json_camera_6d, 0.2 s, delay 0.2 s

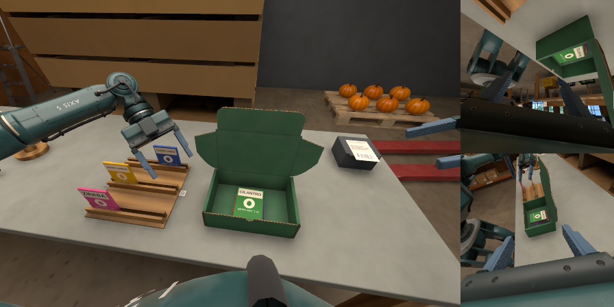R 385 -14 347, -88 23 41, 19 -62 76, 88. L -147 24 448, 52 85 11, 79 -52 33, 89. Base. Head 9 41. Camera 491, 0 -75 -66
{"right": {"position": [0.385, -0.014, 0.347], "rotation": [-0.433, -0.749, -0.501, 0.190, -0.619, 0.762], "gripper": 0.088}, "left": {"position": [-0.147, 0.024, 0.448], "rotation": [-0.335, 0.088, 0.938, 0.786, -0.523, 0.329], "gripper": 0.089}, "base": [0.000, 0.000, 0.000], "head": [0.151, 0.720]}

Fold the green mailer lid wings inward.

{"right": {"position": [0.337, 0.002, 0.421], "rotation": [-0.395, -0.682, -0.615, -0.069, -0.645, 0.761], "gripper": 0.088}, "left": {"position": [-0.158, 0.003, 0.484], "rotation": [-0.363, 0.336, 0.869, 0.643, -0.585, 0.494], "gripper": 0.089}, "base": [0.000, 0.000, 0.000], "head": [0.150, 0.718]}
